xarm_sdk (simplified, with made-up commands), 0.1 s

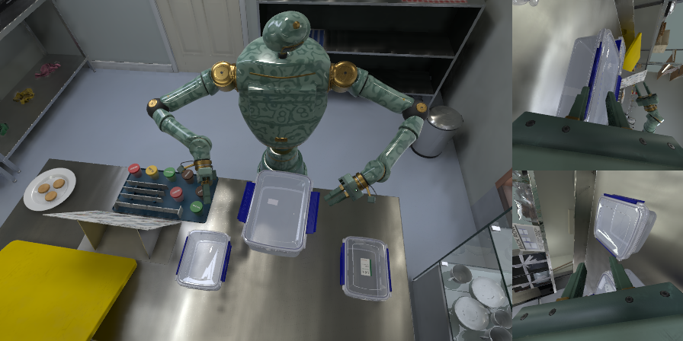R 538 -264 232, 85 18 -50, -42 -36 -83, 40. L 478 201 170, 39 -80 -45, -5 -50 86, 31. Base. Camera 1062 34 1204, -57 -10 -82, -9 99 -7
right.set_servo_cartesian([538.1, -263.7, 231.9, -120.9, -13.3, -70.3])
right.set_gripper_position(313)
left.set_servo_cartesian([477.9, 201.4, 170.1, 117.4, -13.5, 19.0])
left.set_gripper_position(237)
base.move(0.0, 0.0, 0.0)

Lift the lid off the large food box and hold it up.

right.set_servo_cartesian([538.1, -263.7, 231.9, -120.8, -13.3, -70.4])
left.set_servo_cartesian([481.1, 195.7, 167.9, 117.4, -13.5, 19.0])
base.move(0.1, 0.2, 0.0)
